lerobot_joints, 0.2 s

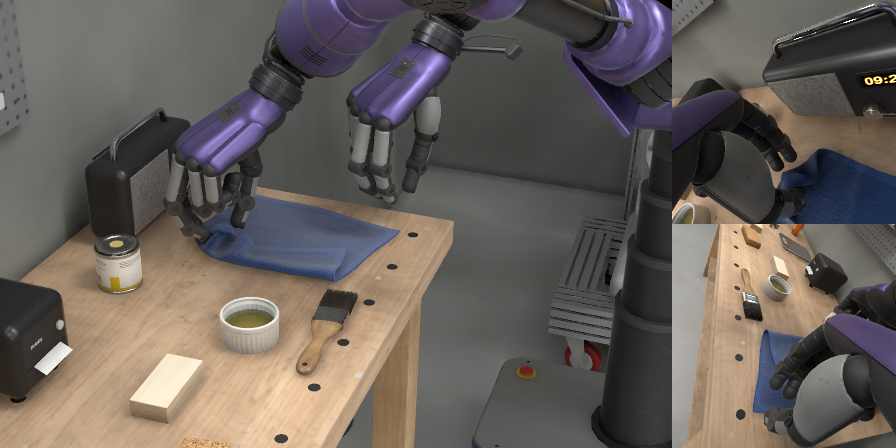R joints 101 -13 -92 98 64 -64 60, 465 380 94, 0 0 -100, 52 85 0, 29, tips 26 54 218, 42 110 219, 11 110 220, -17 71 115, -38 68 104. L joints -39 131 27 117 66 -66 112, 733 549 59, 0 0 -100, -70 -71 0, 44, tips 26 -47 217, 41 -117 219, 11 -117 219, -17 -70 116, -37 -68 104. Torso joints 415. Camera -31 2022 940, 31 -82 -48, -94 -35 0
{"right_j1.pos": 101.1, "right_j2.pos": -12.7, "right_j3.pos": -92.2, "right_j4.pos": 97.6, "right_j5.pos": 64.2, "right_j6.pos": -64.1, "right_j7.pos": 60.3, "right_grip.pos": 17, "right_thumb_x.pos": 26.1, "right_thumb_y.pos": 54.0, "right_thumb_z.pos": 217.6, "right_index_x.pos": 41.6, "right_index_y.pos": 109.5, "right_index_z.pos": 219.4, "right_middle_x.pos": 10.7, "right_middle_y.pos": 109.5, "right_middle_z.pos": 219.6, "right_ring_x.pos": -17.3, "right_ring_y.pos": 70.6, "right_ring_z.pos": 115.4, "right_little_x.pos": -37.7, "right_little_y.pos": 68.5, "right_little_z.pos": 103.9, "left_j1.pos": -38.8, "left_j2.pos": 130.6, "left_j3.pos": 27.3, "left_j4.pos": 117.2, "left_j5.pos": 66.5, "left_j6.pos": -65.6, "left_j7.pos": 111.8, "left_grip.pos": 26, "left_thumb_x.pos": 26.0, "left_thumb_y.pos": -46.6, "left_thumb_z.pos": 217.5, "left_index_x.pos": 41.3, "left_index_y.pos": -117.2, "left_index_z.pos": 219.3, "left_middle_x.pos": 11.1, "left_middle_y.pos": -116.8, "left_middle_z.pos": 219.0, "left_ring_x.pos": -17.0, "left_ring_y.pos": -69.9, "left_ring_z.pos": 115.7, "left_little_x.pos": -37.4, "left_little_y.pos": -68.4, "left_little_z.pos": 104.3, "t1.pos": 415.1}

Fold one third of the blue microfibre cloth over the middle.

{"right_j1.pos": 101.2, "right_j2.pos": -12.7, "right_j3.pos": -92.2, "right_j4.pos": 97.6, "right_j5.pos": 64.2, "right_j6.pos": -64.1, "right_j7.pos": 60.3, "right_grip.pos": 18, "right_thumb_x.pos": 26.2, "right_thumb_y.pos": 54.2, "right_thumb_z.pos": 217.8, "right_index_x.pos": 41.6, "right_index_y.pos": 109.7, "right_index_z.pos": 219.5, "right_middle_x.pos": 10.7, "right_middle_y.pos": 109.7, "right_middle_z.pos": 219.7, "right_ring_x.pos": -17.3, "right_ring_y.pos": 70.6, "right_ring_z.pos": 115.4, "right_little_x.pos": -37.3, "right_little_y.pos": 68.5, "right_little_z.pos": 104.1, "left_j1.pos": -39.8, "left_j2.pos": 130.7, "left_j3.pos": 27.1, "left_j4.pos": 117.1, "left_j5.pos": 65.5, "left_j6.pos": -65.1, "left_j7.pos": 112.4, "left_grip.pos": 26, "left_thumb_x.pos": 26.2, "left_thumb_y.pos": -46.5, "left_thumb_z.pos": 217.4, "left_index_x.pos": 41.3, "left_index_y.pos": -117.2, "left_index_z.pos": 219.3, "left_middle_x.pos": 11.0, "left_middle_y.pos": -116.9, "left_middle_z.pos": 219.0, "left_ring_x.pos": -17.0, "left_ring_y.pos": -70.1, "left_ring_z.pos": 115.2, "left_little_x.pos": -37.1, "left_little_y.pos": -68.4, "left_little_z.pos": 104.5, "t1.pos": 415.2}
